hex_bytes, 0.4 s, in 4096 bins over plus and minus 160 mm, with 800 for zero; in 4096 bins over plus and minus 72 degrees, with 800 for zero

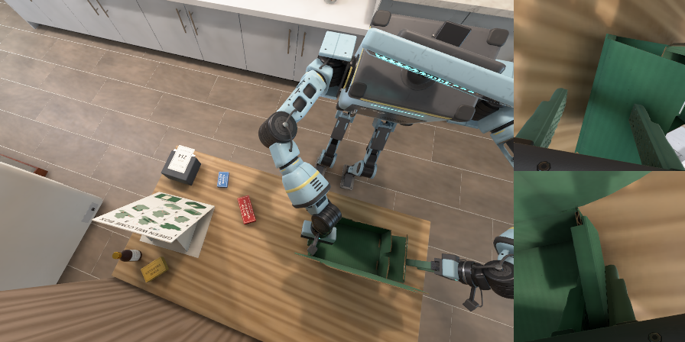R 144 947 53, -9 94 -32, -97 -1 25, 14. L 469 881 -21, -60 78 15, -76 -62 19, 64. Base. Camera 1771, -7 94 35, 100 7 0

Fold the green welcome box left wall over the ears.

800800800800800800E2F7F79A49607D47FF8024A0800800800
